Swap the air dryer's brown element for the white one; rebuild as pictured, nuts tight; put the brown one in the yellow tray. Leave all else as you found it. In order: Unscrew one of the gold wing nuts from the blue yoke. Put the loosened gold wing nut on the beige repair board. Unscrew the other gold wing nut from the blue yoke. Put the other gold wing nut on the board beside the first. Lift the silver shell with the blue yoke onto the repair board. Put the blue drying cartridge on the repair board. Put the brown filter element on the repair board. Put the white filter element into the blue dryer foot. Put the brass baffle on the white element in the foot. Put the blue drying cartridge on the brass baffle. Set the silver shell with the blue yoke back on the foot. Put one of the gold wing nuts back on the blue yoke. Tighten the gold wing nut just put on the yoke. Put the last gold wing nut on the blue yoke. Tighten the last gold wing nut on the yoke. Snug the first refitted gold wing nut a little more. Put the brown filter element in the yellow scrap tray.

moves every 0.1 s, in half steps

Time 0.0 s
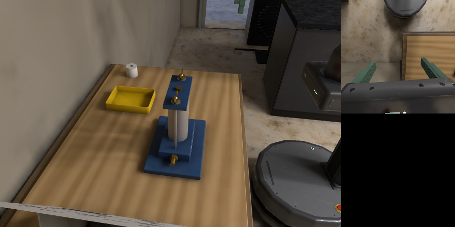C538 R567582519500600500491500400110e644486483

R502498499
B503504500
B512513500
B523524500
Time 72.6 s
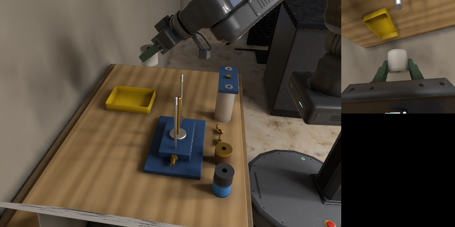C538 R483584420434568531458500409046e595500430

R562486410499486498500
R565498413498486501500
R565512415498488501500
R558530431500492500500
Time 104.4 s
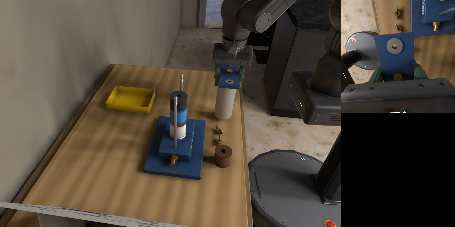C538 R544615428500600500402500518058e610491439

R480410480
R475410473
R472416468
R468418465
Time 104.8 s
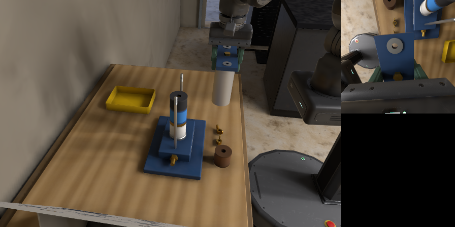C538 R538595422500600500402500518058e616489441

R465418461
R463422460
R460426459
R457430456
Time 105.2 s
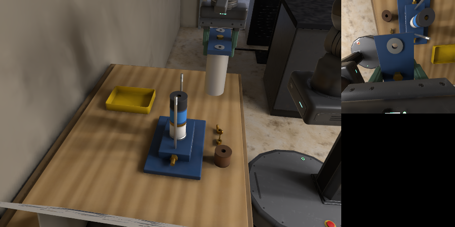C538 R531581415500600500402500518058e613490438

R454434453
R448442450
R443450448
R442464450
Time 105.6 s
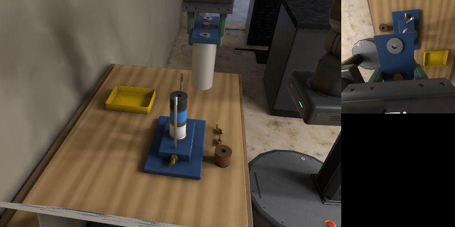C538 R518568402500600500402500518058e605495432

R443478454
R450496467
R457506479
R471508491
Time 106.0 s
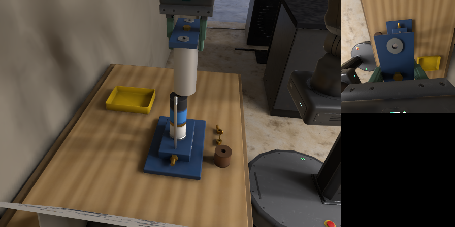C538 R507567395501600500402500518058e594503425

R485504499
R494498502
hold
R503492503
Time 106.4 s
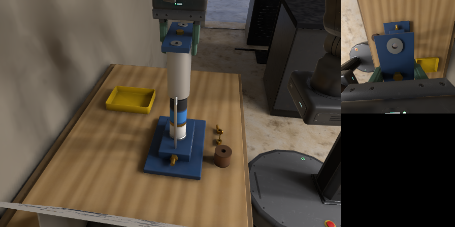C538 R503569394500600500402500518058e591505424

hold
hold
R503496503
R505500502
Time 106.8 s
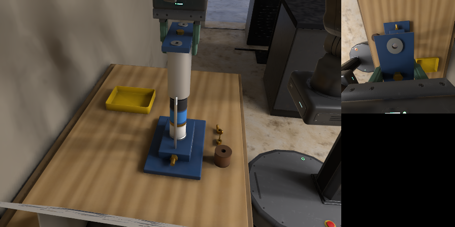C538 R504570394500600500402500518058e591504424

R505502502500498500500
R503500503
R503502503
R503502501
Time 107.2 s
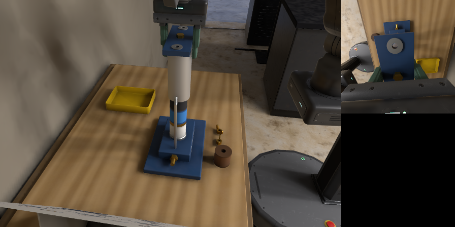C538 R504572394500600500402500517058e591504424

R503502501
R503500501
R503496503
hold
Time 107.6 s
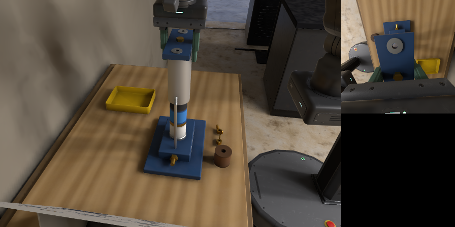C538 R504574394500600500402500517058e591505424

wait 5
R503490503
hold
hold
R503492503
hold
R503496503
R503504501
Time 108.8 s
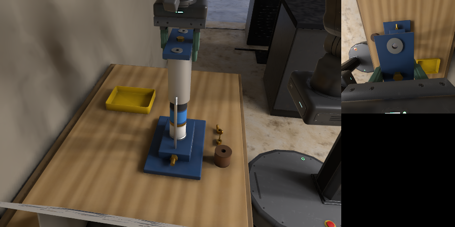C538 R504574394500600500402500517058e591505424

R503518501
R503536501
R503552503
R503566503
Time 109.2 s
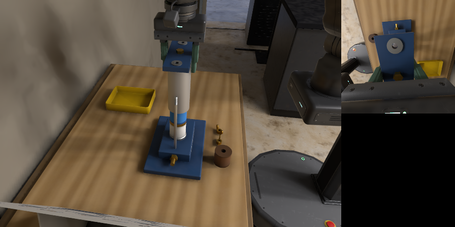C538 R504583394500600500402500517058e590506424

R503566503
R503558503
R503540503
R503524503
